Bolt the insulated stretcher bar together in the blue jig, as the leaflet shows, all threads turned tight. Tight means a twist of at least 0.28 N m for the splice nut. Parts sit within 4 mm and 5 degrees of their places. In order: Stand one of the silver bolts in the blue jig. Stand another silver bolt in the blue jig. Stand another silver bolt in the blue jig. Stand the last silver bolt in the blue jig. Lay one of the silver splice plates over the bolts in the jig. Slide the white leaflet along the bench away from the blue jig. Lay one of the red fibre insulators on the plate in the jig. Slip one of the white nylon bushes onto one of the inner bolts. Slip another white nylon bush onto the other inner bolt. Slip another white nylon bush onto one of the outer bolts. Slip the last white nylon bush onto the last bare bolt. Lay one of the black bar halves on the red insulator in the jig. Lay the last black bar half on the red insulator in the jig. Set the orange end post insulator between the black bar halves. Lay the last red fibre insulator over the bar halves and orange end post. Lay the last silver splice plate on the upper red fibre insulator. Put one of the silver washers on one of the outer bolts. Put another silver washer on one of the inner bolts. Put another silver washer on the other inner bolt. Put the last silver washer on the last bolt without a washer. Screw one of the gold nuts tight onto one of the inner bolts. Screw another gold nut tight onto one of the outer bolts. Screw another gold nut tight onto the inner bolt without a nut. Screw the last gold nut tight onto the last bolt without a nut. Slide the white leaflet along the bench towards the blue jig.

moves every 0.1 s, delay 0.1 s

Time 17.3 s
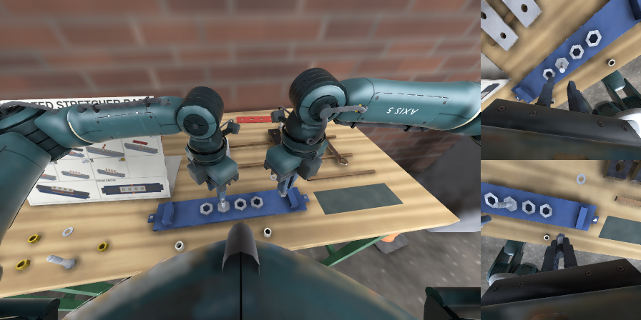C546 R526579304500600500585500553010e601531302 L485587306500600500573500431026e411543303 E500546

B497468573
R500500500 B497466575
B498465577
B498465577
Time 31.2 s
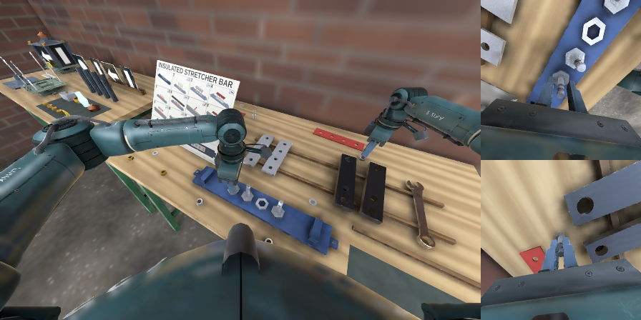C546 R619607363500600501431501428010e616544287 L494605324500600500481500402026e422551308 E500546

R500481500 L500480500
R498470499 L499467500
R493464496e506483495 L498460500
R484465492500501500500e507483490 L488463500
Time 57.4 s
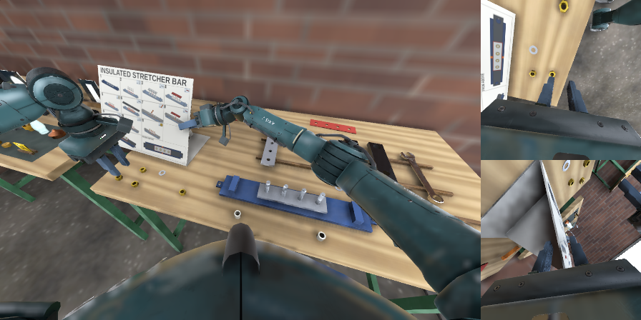C546 R453579369407536510471449419034e556563309 L417585322500600500481500402026e372541264 E500546

R528489497
R526490497
R521492497
R512495498
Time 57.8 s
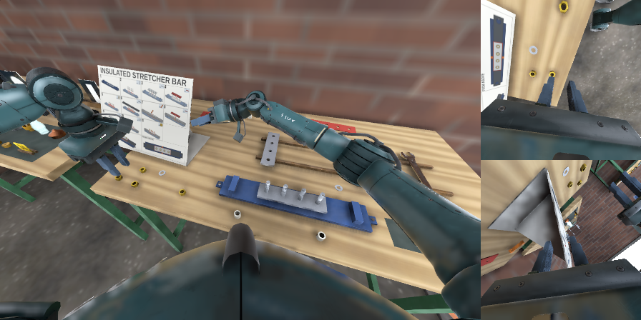C546 R464575368407536510471449419034e567562309 L417585322500600500481500402026e372541264 E500546

hold
hold
hold
R513501497500501498540
R529502493500502495540
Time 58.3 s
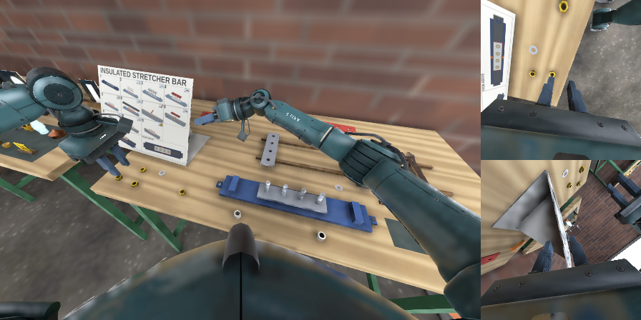C546 R465574367407536510471449419034e570562308 L417585322500600500481500402026e372541264 E500546

R544503490499503493539
R550503488498504492500
R553504487498504491500
R555504487498504491500
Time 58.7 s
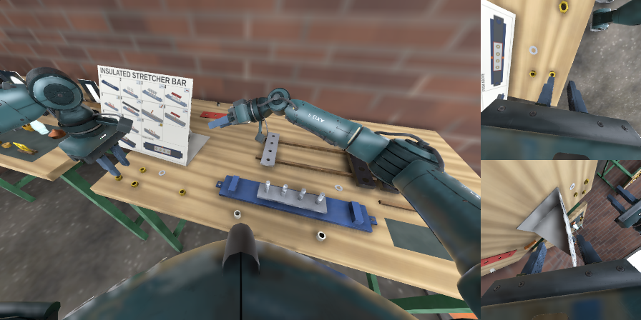C546 R487576362413547515460452422073e590558303 L417585322500600500481500402026e372541264 E500546

R555504487498504491500e542484480
R554503487498503491500
R555504487498503490500
R555504487498504490500
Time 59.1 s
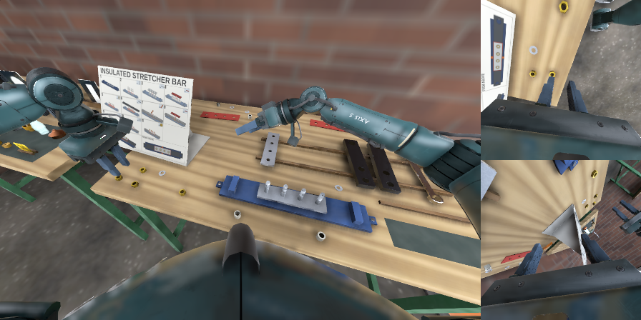C546 R508578357420558518451455425076e608552293 L417585322500600500481500402026e372541264 E500546

R554504487497504491500
R554503487497504491500
R555503487497504491500
R556503487497504491500
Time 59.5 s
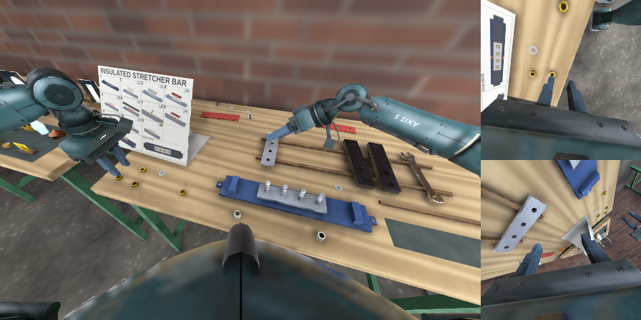C546 R535579351432570521439461431076e620548281 L417585322500600500481500402026e372541264 E500546

R555503487497503491500
R555503487497503491500
R555504486497504491500
R555504486496504491500
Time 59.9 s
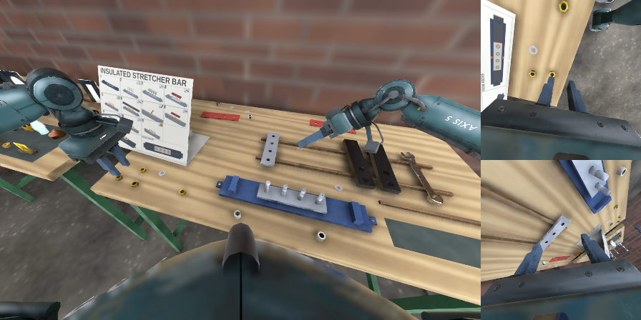C546 R556581346442578522431466436076e628544268 L417585322500600500481500402026e372541264 E500546

R556503486496504491500
R555503487496504491500
R555503486496504491500
R555503486496504492500
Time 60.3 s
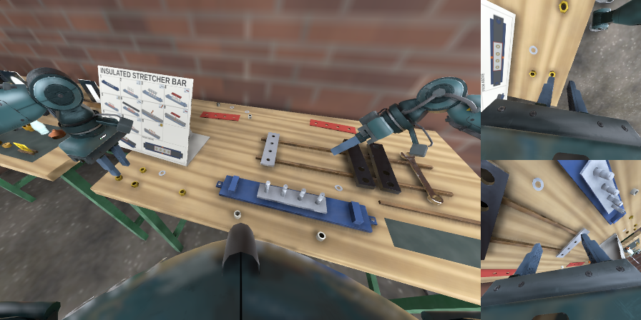C546 R580582340454586521423473442076e633542257 L417585322500600500481500402026e372541264 E500546

R555502486496504492500
R554503486496504491500
R555503486496505491500
R556503486495505492500
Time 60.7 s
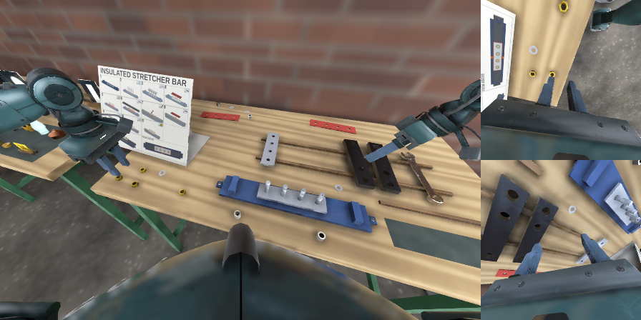C546 R605583334466592518417480448076e635540249 L417585322500600500481500402026e372541264 E500546

R556502486495504492500
R555502485495504492500
R556503485495504491500
R555503485495504491500
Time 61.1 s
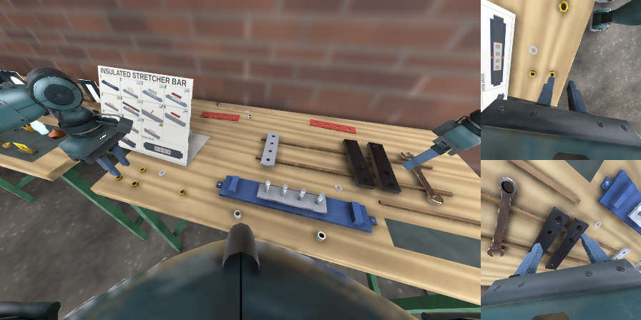C546 R632584327480597513411488456076e635539246 L417585322500600500481500402026e372541264 E500546

R555502486495504492500
R555502485495504492500
R554502486495504492500
R552501487495504492500
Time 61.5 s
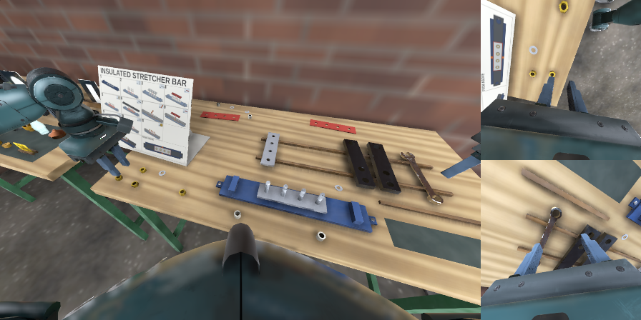C546 R653585322491599507408494462076e635540247 L417585322500600500481500402026e372541264 E500546

R541501489496503494500
R530501492497502495500e498497508 Le499500500
R516501497498501497500
R505500500
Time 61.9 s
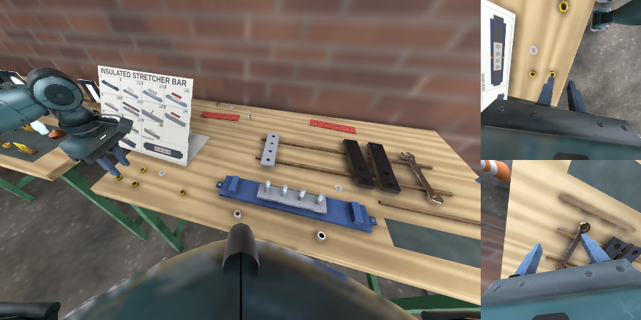C546 R670587317499600501406500466076e634540251 L417585322500600500481500402026e372541264 E500546

hold
hold
B500500501
B502501508
B504503520
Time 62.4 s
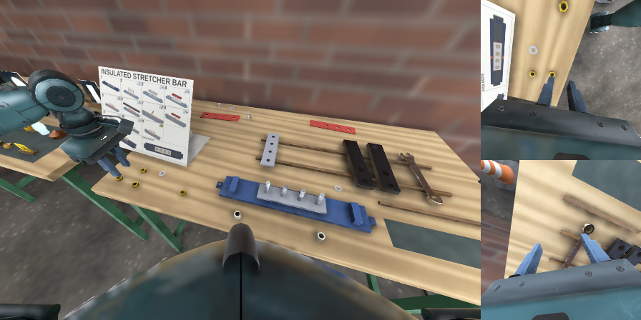C546 R670587318499600501406500466076e634540252 L417585322500600500481500402026e372541264 E500546

B507506535
B510509549
B513512560
B514513567
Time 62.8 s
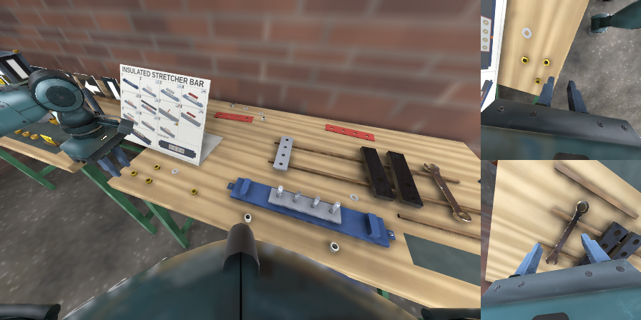C546 R670587318499600501406500466076e632540256 L417585322500600500481500402026e370541262 E500546

B515513570
B515514573
B514513571
B513512565
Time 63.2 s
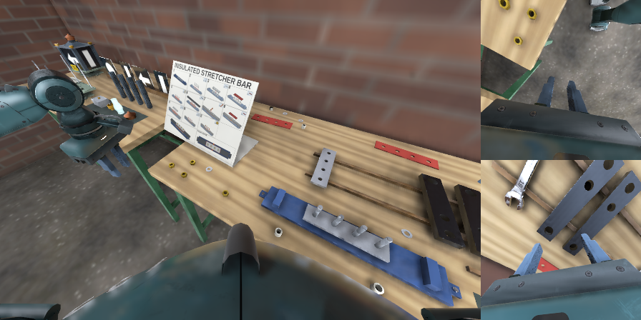C546 R670587318499600501406500466076e634540251 L417586322500600500481500402026e372541264 E500546

B512510556
B510509546
B507506533
B503503518
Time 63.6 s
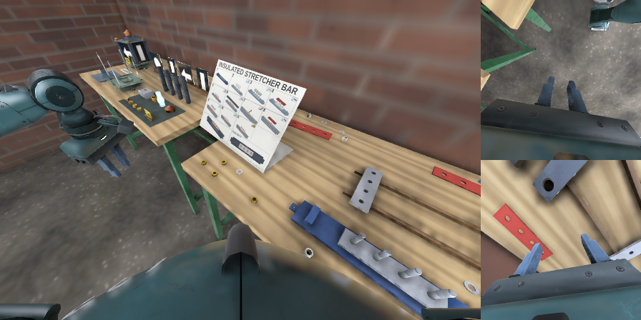C546 R670587317500600501406500466076e634540253 L417586322500600500481500402026e371541263 E500546

B501501508
B503500512
B507501525
B511502540
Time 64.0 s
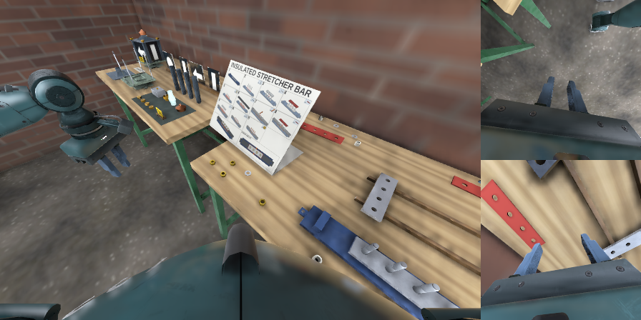C546 R670587318499600501406500466076e634540252 L417585322500600500481500402026e372541264 E500546

B515503553
B517504563
B518504569
B519504572
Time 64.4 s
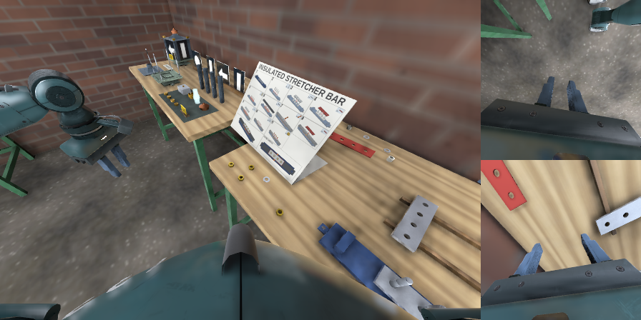C546 R670587318499600501406500466076e633540256 L417585322500600500481500402026e370541261 E500546

B519504572
B519504569
B517504564
B514503554
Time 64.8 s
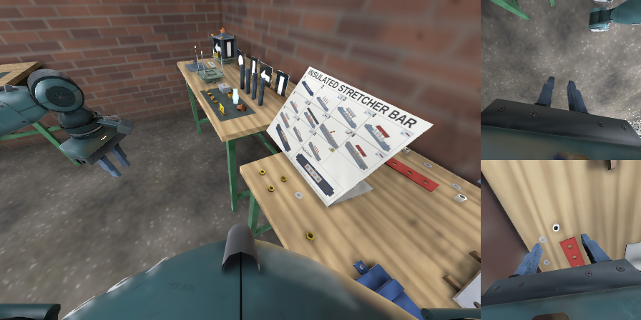C546 R670587318499600501406500466076e633540255 L417586322500600500481500402026e371541262 E500546

B511502543
B508501529
B504501515
hold
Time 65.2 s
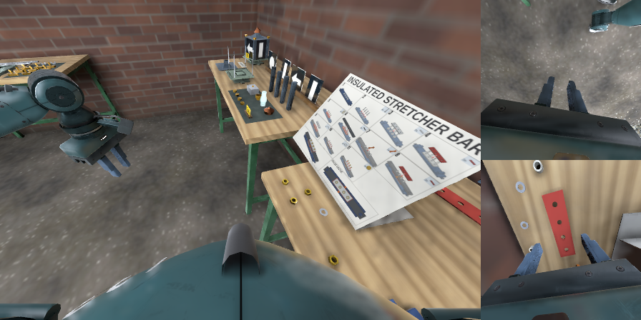C546 R670587317500600501406500466076e634540252 L417586322500600500481500402026e372541264 E500546

hold
hold
hold
hold
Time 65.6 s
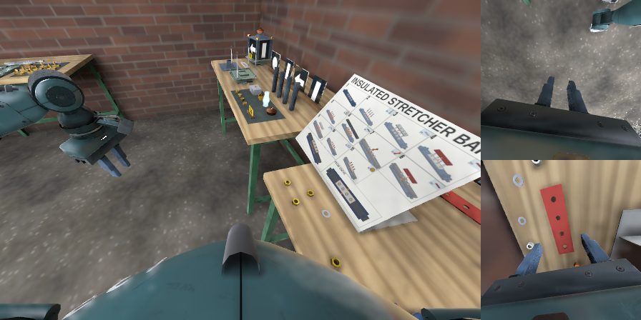C546 R670587318500600501406500466076e634540251 L417586322500600500481500402026e372541264 E500546

hold
R500509500
R501518500
R501525499
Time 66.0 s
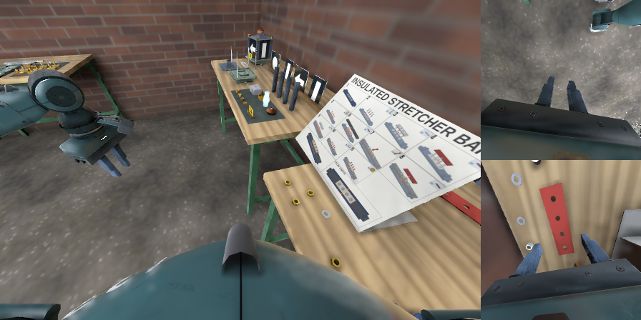C546 R670590318499600501406500466076e634541251 L417586322500600500481500402026e372541264 E500546

R501529499
R501525499
R501517500
R500509500
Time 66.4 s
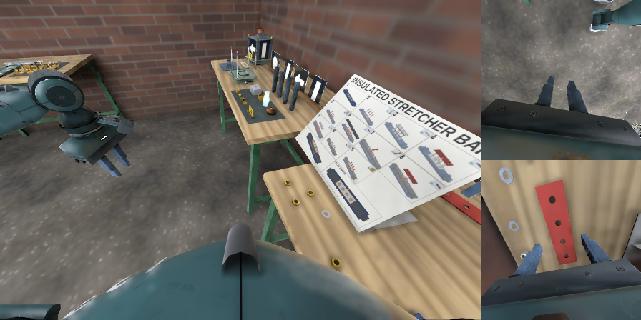C546 R671601317499600501406500466076e634542251 L417586322500600500481500402026e372541264 E500546

hold
hold
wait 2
R500508500
R500517500
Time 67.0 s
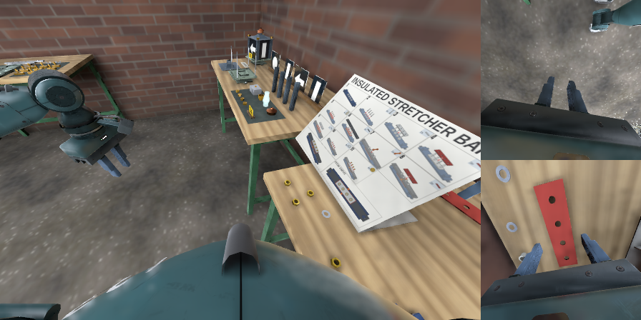C546 R671602317499600501406500466076e634543251 L417586322500600500481500402026e372541264 E500546

R500522500501501500500
R501522500
R501518499500500499500
R500514500
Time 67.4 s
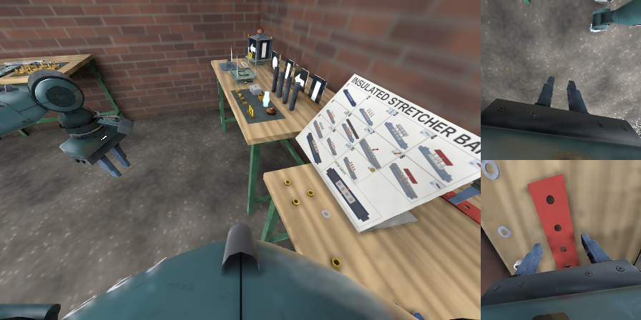C546 R671611317500600502406500467076e634545252 L417586322500600500481500402026e372541264 E500546

R499508500
hold
hold
R500501500500500500460
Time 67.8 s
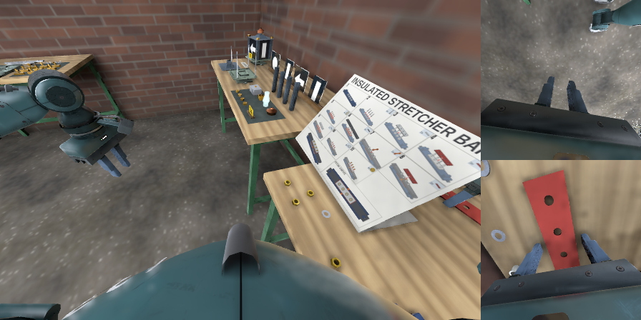C546 R671614317500600502406501467076e634545252 L417586322500600500481500402026e372541264 E500546

R500501500500500500460
R501501500500500500460
R501501500500500500460
R501501500500500500490
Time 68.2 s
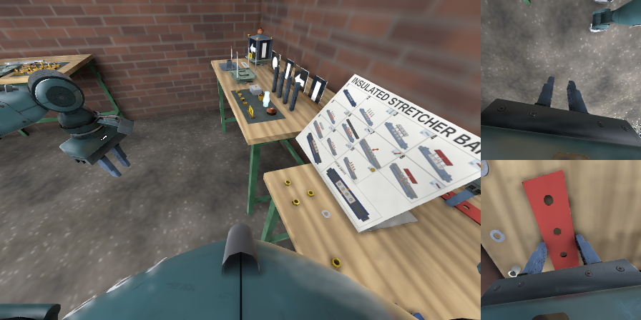C546 R671614317500600502406500467055e634545252 L417586322500600500481500402026e372541264 E500546

R501501500500500500490
R500501500500500500490
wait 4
R500491500 L500500490
R500480500 L500500479
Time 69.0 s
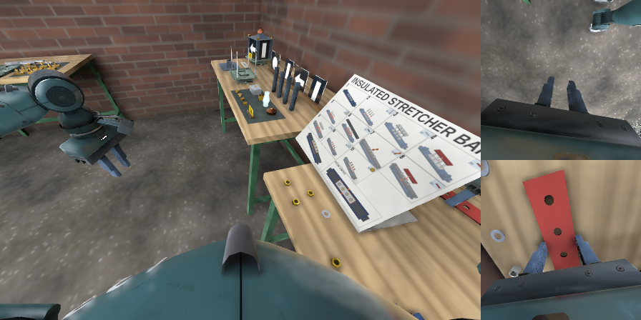C546 R671614317500600501406500467055e634545252 L417586322500600500481500402026e371541263 E500546

R500467499 L499500470
R500460500 L499501466
R500457500 L500501470499500500500
R500461500 L500500479
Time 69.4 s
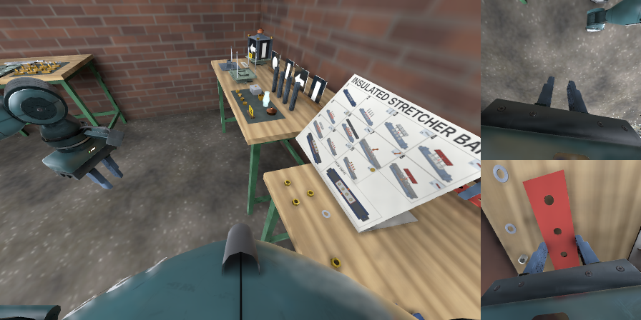C546 R671596317500600502406500466055e634542250 L417586308500600500481500402026e368540253 E500546

R500469500 L500500490
R500479500 L500500497
R500490500
hold
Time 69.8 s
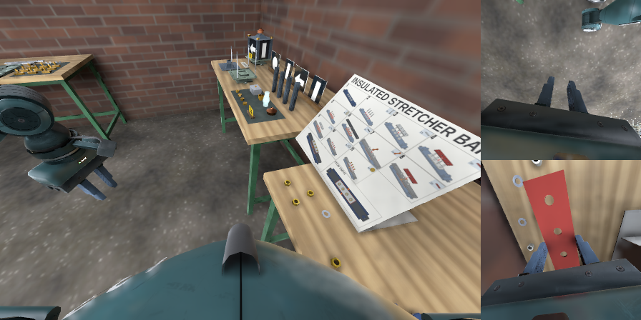C546 R671587317500600502406500466055e634540251 L417586305500600500481500402026e368540250 E500546

R500500500
hold
B500500499
B498500493
B494500482
B490499469
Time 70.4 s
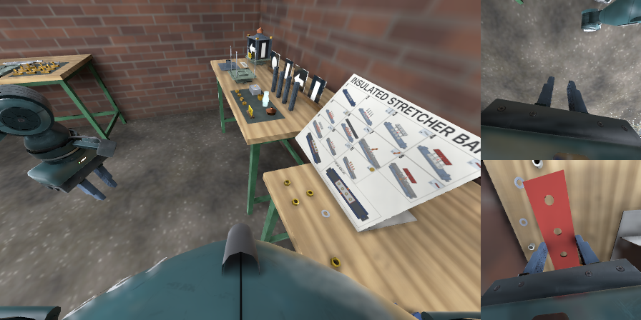C546 R671587317500600501406500466055e634540251 L417586305500600500481500402026e368540250 E500546

B486499457
B483499446
B480500437
B478500431
